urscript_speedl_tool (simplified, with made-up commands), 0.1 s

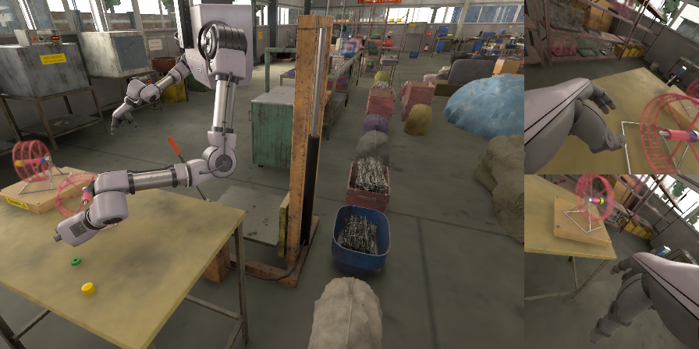R -705 479 1328, 0 100 0, -89 0 -45, 71, tips 15 -12 123, 26 104 124, 5 44 74, -11 40 67, -27 38 60. L -562 533 648, -42 57 71, 77 -18 61, 49, tips 15 -15 124, 23 -78 125, 5 -79 125, -11 -40 66, -27 -37 59. Base. Camera 625, 0 49 87, 100 1 0

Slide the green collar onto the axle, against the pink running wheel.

right: speedl(in_tool([0.000, 0.000, 0.000, 0.00, 0.00, 0.00]), a=5)
right: rq_move(66)
right: set_thumb([0.000, 0.000, 0.000])
right: set_index([0.000, 0.000, 0.000])
right: set_middle([0.000, 0.000, 0.000])
right: set_ring([0.000, 0.000, 0.000])
right: set_little([0.000, 0.000, 0.000])
left: speedl(in_tool([-0.032, -0.039, -0.030, 0.15, -0.67, -0.01]), a=5)
left: rq_move(126)
left: set_thumb([0.000, 0.000, 0.000])
left: set_index([0.000, 0.000, 0.000])
left: set_middle([0.000, 0.000, 0.000])
left: set_ring([0.000, 0.000, 0.000])
left: set_little([0.000, 0.000, 0.000])
set_base([0.000, 0.000, 0.00])
